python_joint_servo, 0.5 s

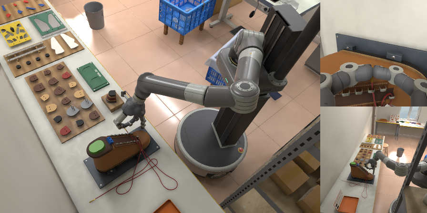R joints -65 81 -78 105 -44 -76 -52, 709 190 123, 46 22 -86, -78 -37 -51, 0, tips 0 -12 158, 30 106 171, 0 7 160, -30 107 170. Torso joints 866. Base. Camera 701 771 1128, -16 -55 -82, -98 21 5
arm.servo_j([-1.140, 1.416, -1.358, 1.824, -0.776, -1.327, -0.909])
arm.gripper.move(0.000)
arm.move_thumb(0.000, -0.012, 0.158)
arm.move_index(0.030, 0.106, 0.171)
arm.move_middle(0.000, 0.007, 0.160)
arm.move_ring(-0.030, 0.107, 0.170)
torso.move(0.866)
base.move(0.000, 0.000, 0.000)

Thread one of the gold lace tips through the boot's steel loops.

arm.servo_j([-1.145, 1.332, -1.320, 1.898, -0.896, -1.286, -0.558])
arm.move_thumb(0.000, -0.010, 0.156)
arm.move_index(0.030, 0.101, 0.173)
arm.move_middle(0.000, 0.003, 0.158)
arm.move_ring(-0.030, 0.101, 0.173)
torso.move(0.865)
